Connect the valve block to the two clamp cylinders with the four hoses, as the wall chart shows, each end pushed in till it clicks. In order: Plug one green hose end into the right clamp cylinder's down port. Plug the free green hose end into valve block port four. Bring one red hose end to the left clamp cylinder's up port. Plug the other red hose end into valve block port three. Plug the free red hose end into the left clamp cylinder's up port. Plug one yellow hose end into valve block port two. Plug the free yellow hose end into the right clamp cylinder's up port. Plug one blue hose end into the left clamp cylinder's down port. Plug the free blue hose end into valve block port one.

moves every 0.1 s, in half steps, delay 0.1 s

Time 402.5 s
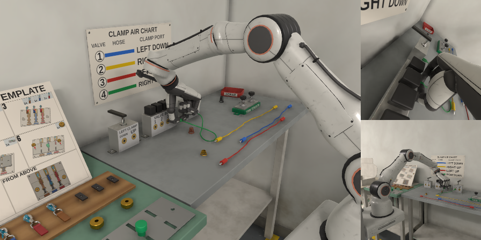C522 R498612523499600500567501574000t524554653i526581656m509564589r486561580l469559572e550518424

R477496514t506525487i506473481
R476496515
Rt508525485i506474483
hold
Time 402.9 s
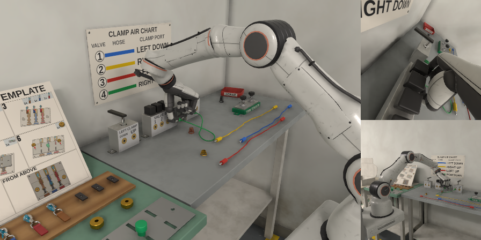C522 R496612525499600500568501573000t519555653i526581656m509564589r486561580l469559572e548522426

hold
R484498508
R482500508
R480500509
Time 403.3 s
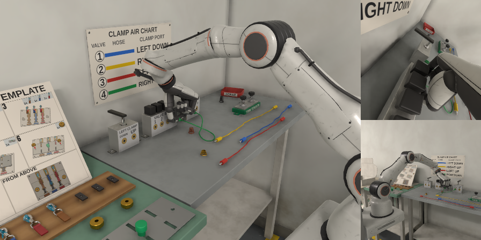C522 R496612526498600501568501573000t518555652i526581656m509564589r486561580l469559572e548522426

hold
R482502508
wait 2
R481502507
R480504509
R480506509
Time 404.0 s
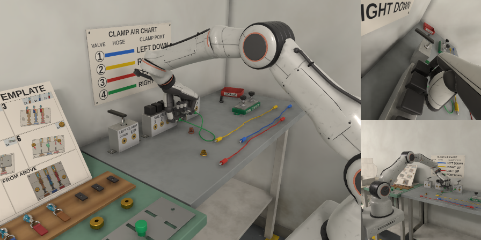C522 R495612526498600501568501573000t516555652i526581656m509564589r486561580l469559572e547523426

R480506509
hold
hold
hold
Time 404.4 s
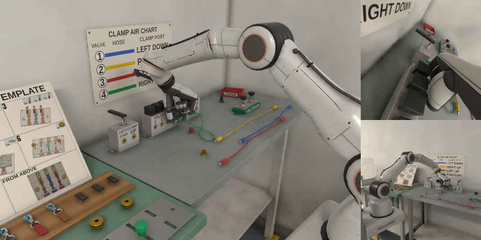C522 R495613526498600501568501573000t516556652i526581655m509564589r486561580l469559572e547523426

R500500494
R514496485t509519490i504480488
R514496485t502507497i502492497
Rt497500500i499500500
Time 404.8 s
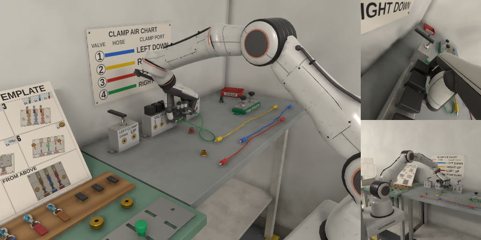C522 R496612525498600501567501574000t519555653i527581656m509564589r486561580l469559572e549520425

Rt497499499i499501499
R504498494t498499499i499501499
Rt500498499i500501499
Rt500497500i500503500
